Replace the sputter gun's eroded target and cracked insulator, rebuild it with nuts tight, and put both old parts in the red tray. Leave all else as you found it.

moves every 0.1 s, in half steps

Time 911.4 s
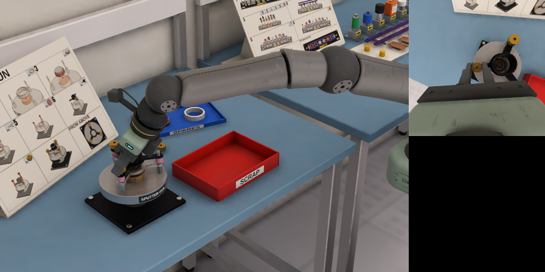C531 R448702558452586517534500594024e564651572

R500496500500484500500
R500494498500468498500
R500492500500462500500
R498494500500464500500
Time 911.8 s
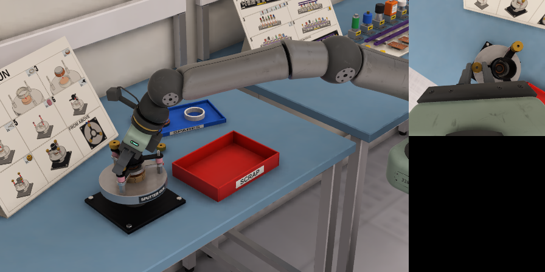C531 R448701558450587507514500599024e565645575

R500494498500478500500
hold
hold
hold
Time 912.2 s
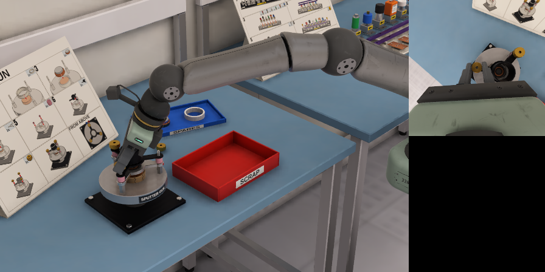C531 R448700558450587502504500600024e566643577

R500488500
R500474502
R500460514
R499454530
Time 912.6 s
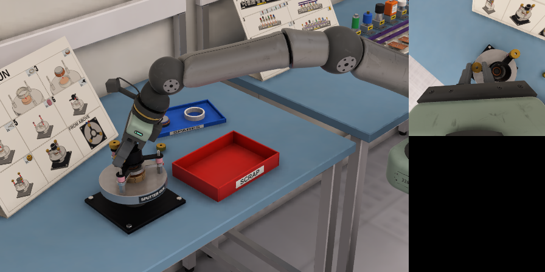C531 R448695559450586502505500600024e566642579

R499464556
R498480582
R498496594
R498508596
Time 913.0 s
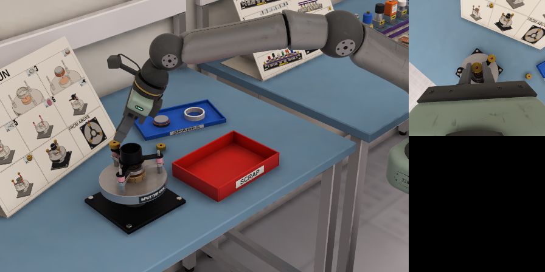C531 R448690576450586502505500600024e567636586

R498518594
R498524592
R498530592
R498536590
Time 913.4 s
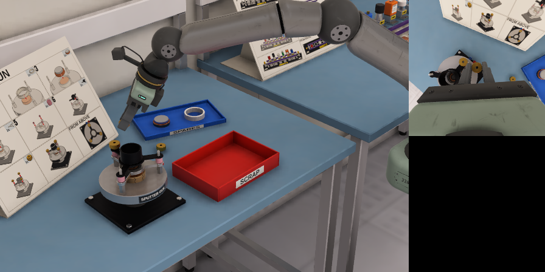C531 R447695596450586502504500600024e567633596

R498544586
R498548582
R498554578
R498560576
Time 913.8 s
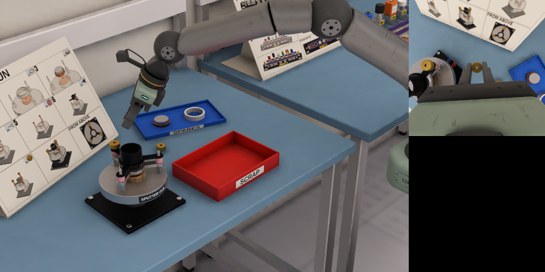C531 R447706615450587502505500600024e564634605

R498568566
R499576558
R499578544
R501576530
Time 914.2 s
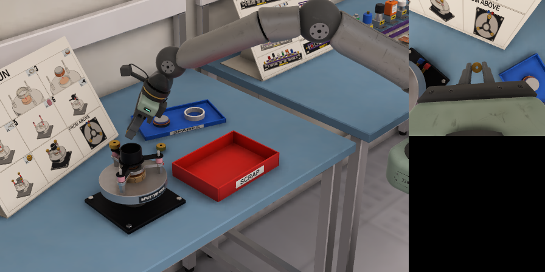C531 R447722628450587502505500600024e560640613

R500562514
R500542506
R500526502
R500514500
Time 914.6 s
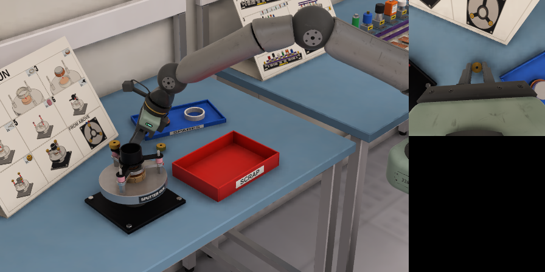C531 R447733630450587502505500600024e557645615

hold
hold
R500500500500500500511
hold
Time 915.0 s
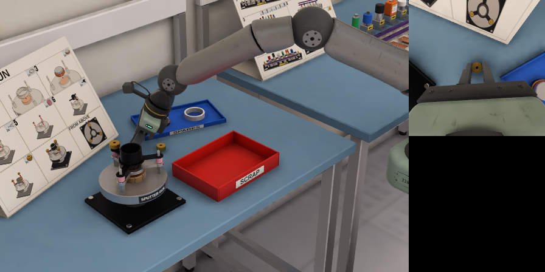C531 R447734630450586502505500600034e557645615

hold
hold
R500498500
R500486500
R500470498
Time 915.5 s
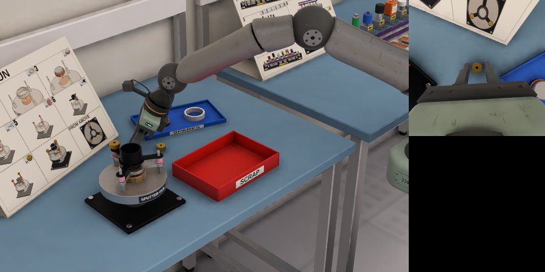C531 R447733630450586502505500600035e558645615

R500444490500498500500
R498422480500494498496
R497414460500492498500
R495420442500490498500
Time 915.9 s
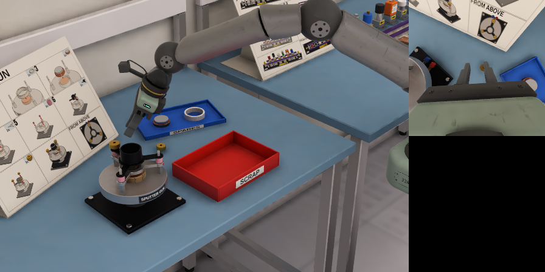C531 R446715623450587500500500600031e561639613

R492428428500488498500
R492434420500488498500
R492442414500486498500
R492448412500486498500
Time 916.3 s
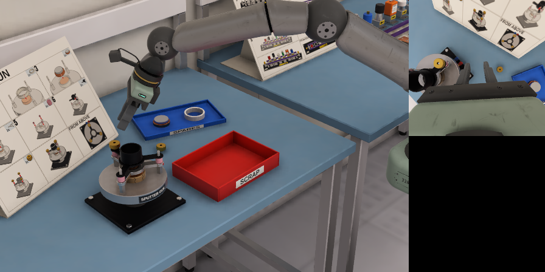C531 R444701605452588495490500599031e562637606

R492456410500488498500
R492466408500490498500
R492488422500492498500
R493508442500494500500
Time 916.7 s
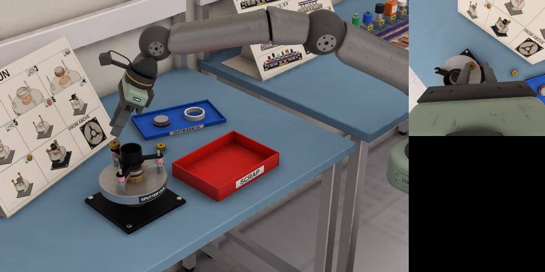C531 R443696587454588492483500599031e560641599

R495528468
R500540488500498500500
R500536500
R500520500
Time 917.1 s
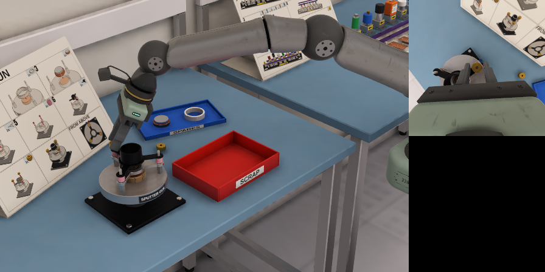C531 R442703584454588492482500598031e559643597

R500506500
hold
hold
R500500500500500500484
hold
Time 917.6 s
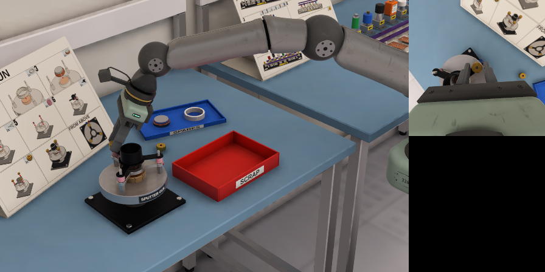C531 R442703584454588492482500598029e559644597

hold
hold
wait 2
R500500500498484500500
R500500498498468500500
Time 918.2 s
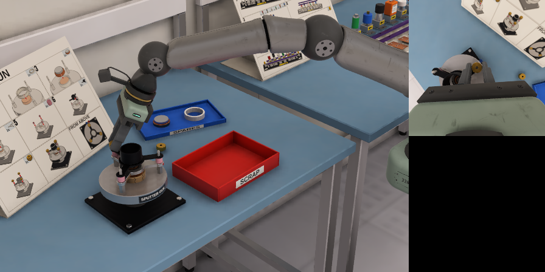C531 R442703584454588491480500598024e559644599

R500500498500462500500
R502500498500460500500
R502500498500460500500
R502500498500462500500
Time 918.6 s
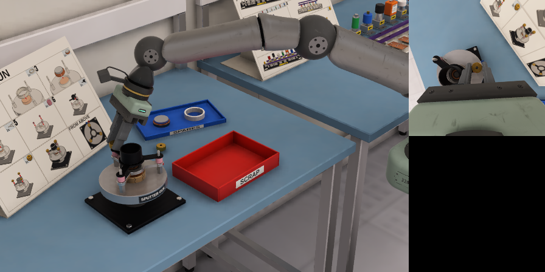C531 R442703584460588476449500586024e556647605

R502500500500462500500
R502500500500464500510
R502500500500478500500
R502500500500496500500
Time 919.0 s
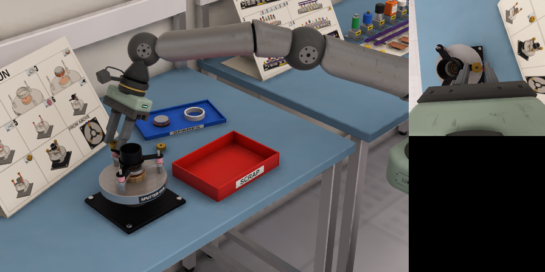C531 R443703584467588467430500571034e553655609

R500500496500516500500
R500502494500530500500
R492500490500534500492
R480498490500530500500
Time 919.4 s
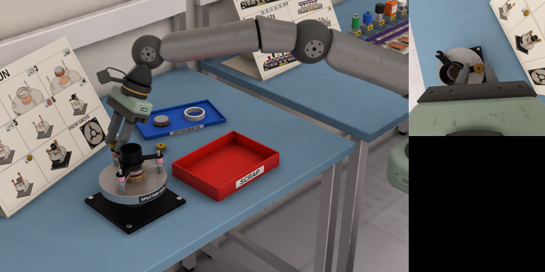C531 R443703583462588472441500581034e555650606

R480500492500516500500
R492500506
R517500522
R539500527
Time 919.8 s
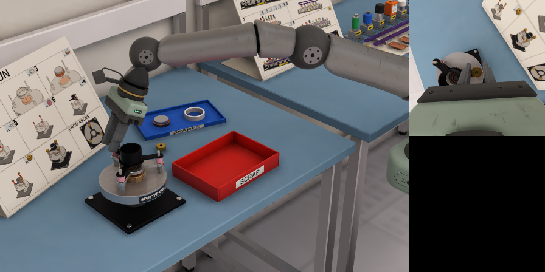C531 R440703583459588476450500587027e555650605

R534498517
R514500498
R484500480
R461500473
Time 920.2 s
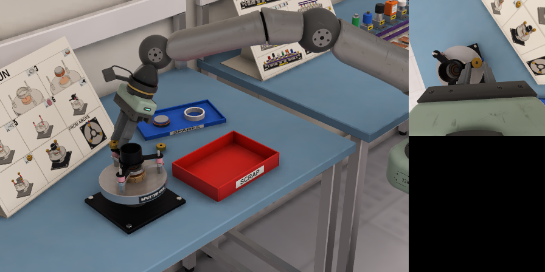C531 R444703584459588477451500587026e558644605

R466502483
R488502502
R517498522
R539498527
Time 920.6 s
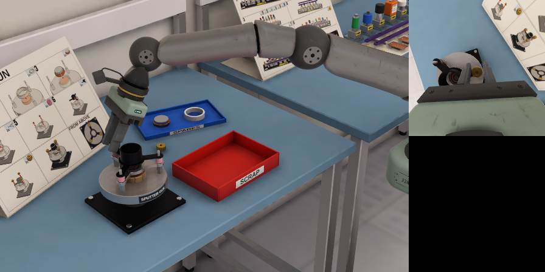C531 R440703583459588476450500587027e555650605

R534498517
R514498498
R484500480
R461500473
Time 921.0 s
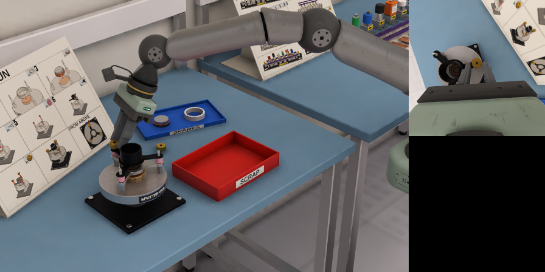C531 R444703584459588477450500587027e558645605

R466502483
R486502502
R517498522
R539500527
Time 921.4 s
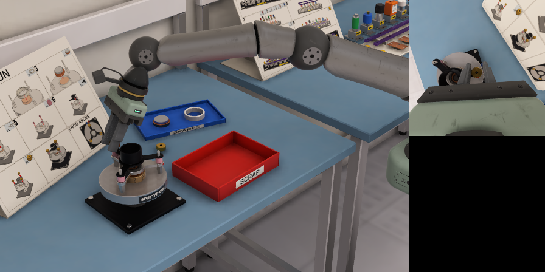C531 R441703583459588476450500586027e555650605

R536498519
R516498500
R484500480
R459500473
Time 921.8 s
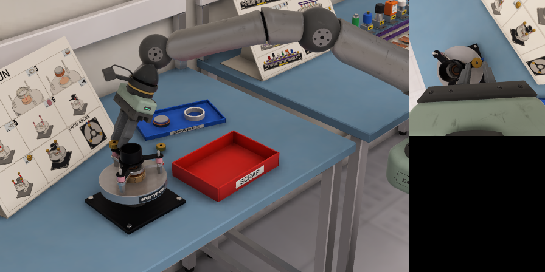C531 R444702584459588477450500587027e558644606

R466502483
R488502502
R517498522
R539500527
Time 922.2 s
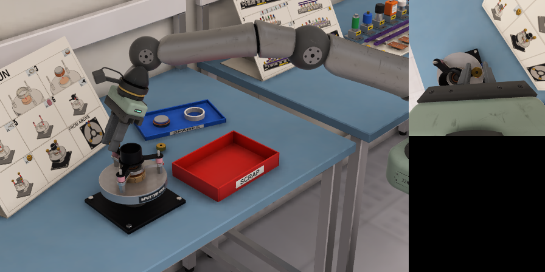C531 R441703583459588476450500587027e555650605

R536500517
R514498498
R482500480
R461500473
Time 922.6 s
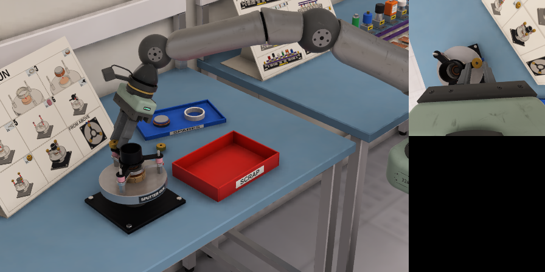C531 R444702584459588477450500587027e558645605

R468502483
R488502502
R517500522
R539500527
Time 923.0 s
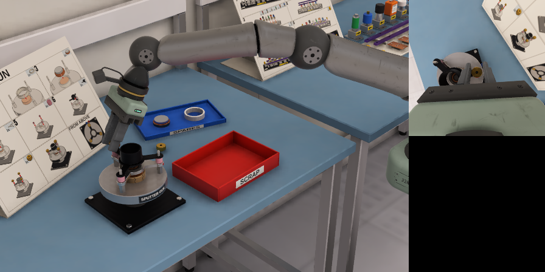C531 R441703583459588476450500587027e555650605

R534498517e532438503
R514498498
R482500480
R461500473
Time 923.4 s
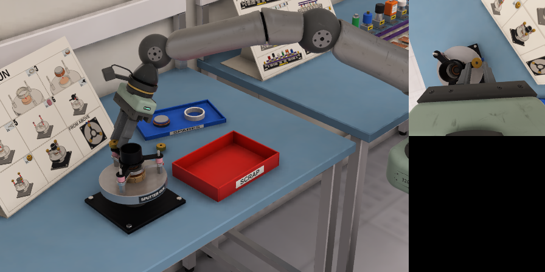C531 R444702584459588477450500587026e558645605

R466502483
R488502504
R517500522
R539498529
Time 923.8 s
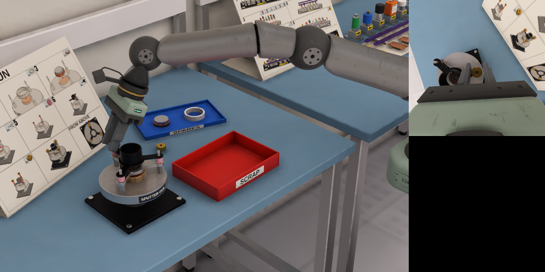C531 R441703583459588476450500587027e555650604

R536498517
R520498502
R506500494
R502500496
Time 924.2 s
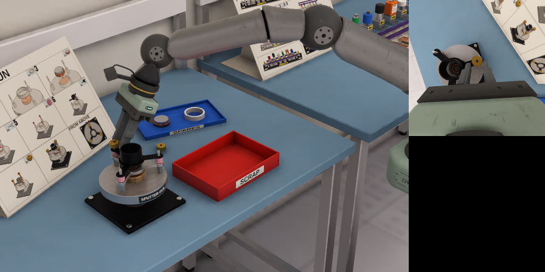C531 R446703585459588477450500587027e560641605

hold
hold
R478500483
R457500471
R464502481
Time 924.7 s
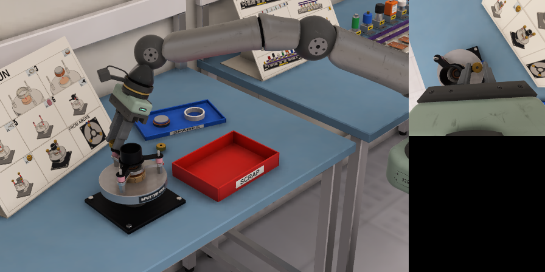C531 R441702583459588477450500587027e555649604

R488502502
R516500520
R539498527
R536498517
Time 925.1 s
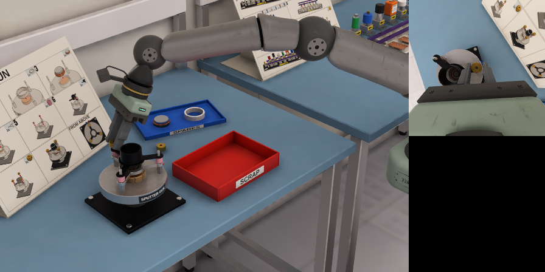C531 R444703585459588476450500587027e558645605

R514498498
R482500480
R459500473
R466502483
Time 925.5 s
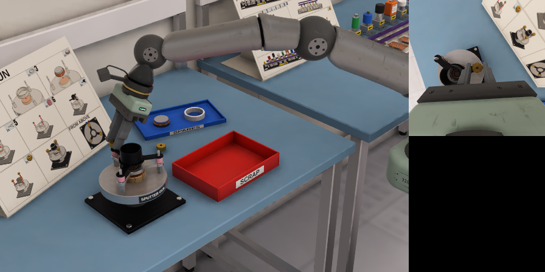C531 R441702583459588477450500587026e555650604

R488502502
R517498522
R539498527
R536498517
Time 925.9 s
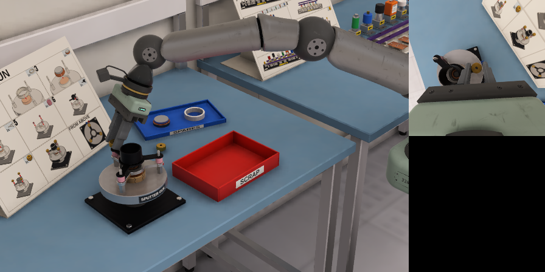C531 R444702585459588476450500587027e558645605

R516500498
R482500480
R459500473
R466502483
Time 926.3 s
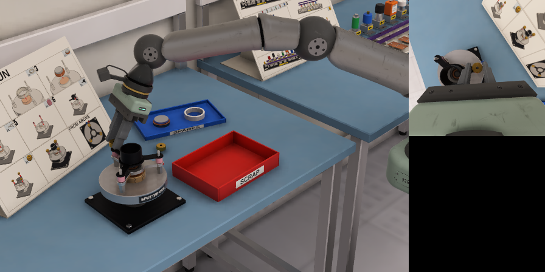C531 R441702583459588477450500587027e555650604

R488502504
R517500522
R539500527
R536498517
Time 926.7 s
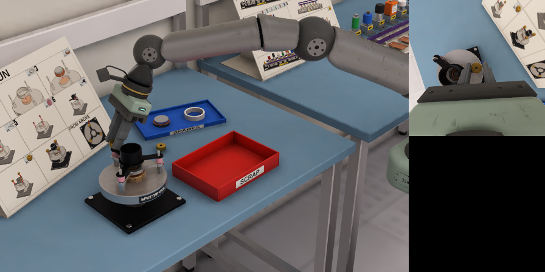C531 R442702584459588476450500587027e558645605

R516498500
R484500480
R459500473
R466502483
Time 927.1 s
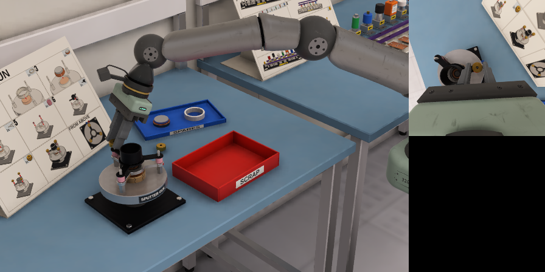C531 R441702583459588477450500587026e555650604

R488502502498500500500
R517498522
R537500527
R536500517
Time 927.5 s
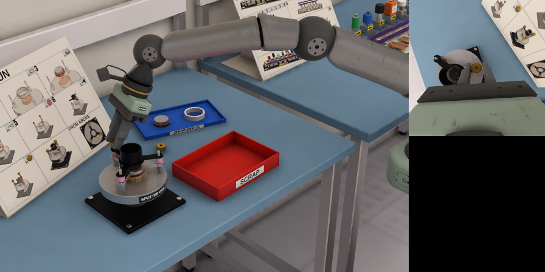C531 R444702585459588476450501587027e558645605

R516500498
R482500480
R459500473
R466502483
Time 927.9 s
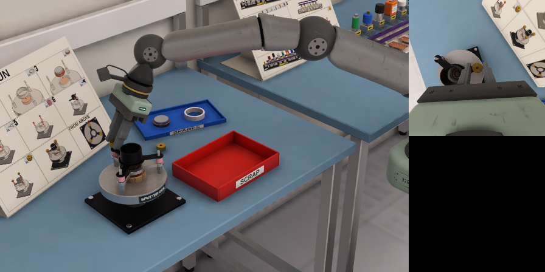C531 R441702583459588477451500587027e555650604

R488500502
R517498522
R539498527
R534498517
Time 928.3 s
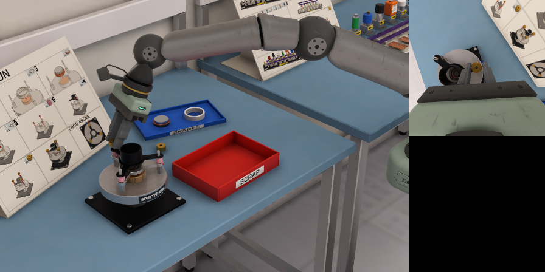C531 R444702585459588476450501587026e558645606

R514500498
R481502478
R461500473
R468504485
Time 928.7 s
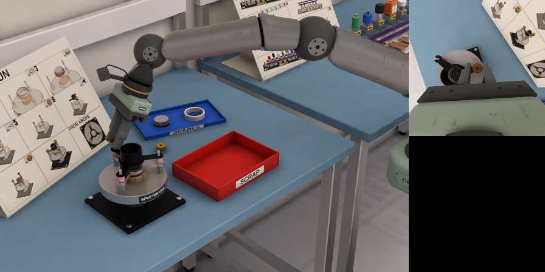C531 R441702583459588477451500587027e555650604

R488500504
R517498522
R539500527
R536500517
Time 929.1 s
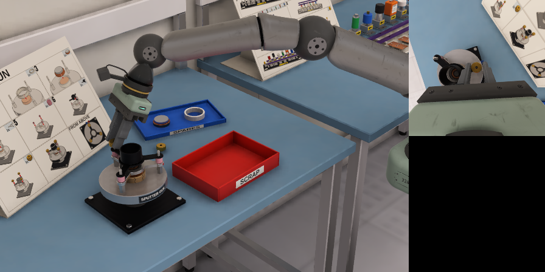C531 R444702585459588476450501587026e558644606

R516500498500504500500
R494502486502516500500
R480498486502530500500
R482500490500538500500
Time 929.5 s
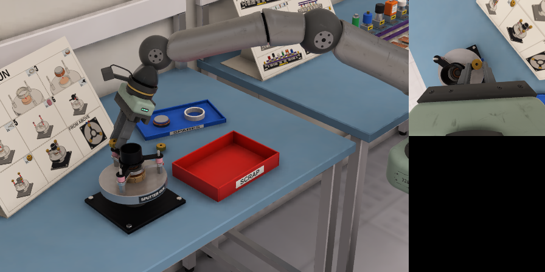C531 R444702584457588482461500592026e559643602

R492500500498536500500
R498498502500522500500
hold
hold
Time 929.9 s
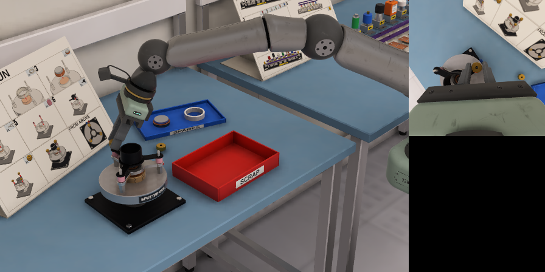C531 R442702584454588490478500598026e559643598

R500500500500500500474
hold
R500500500
hold
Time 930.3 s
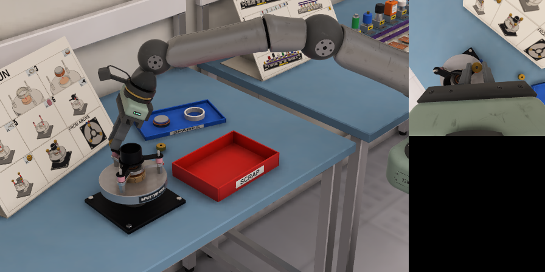C531 R442702584454588490478500598024e559643598

R500500500500496500500
R500496500500484500500
R500494500500470500500
R500492500500462500500
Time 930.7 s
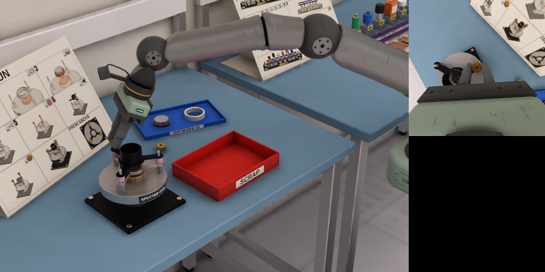C531 R443701584457588483463500593024e558644601

R500494500498464500500
R500496500498478500500
hold
hold
hold
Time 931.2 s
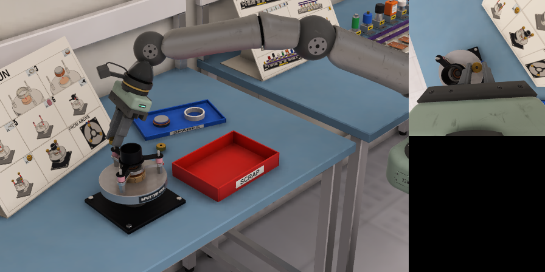C531 R443700584459588476450501587024e557647605

R500486500
R500472502
R500464516500498500500
R501470534500494500500
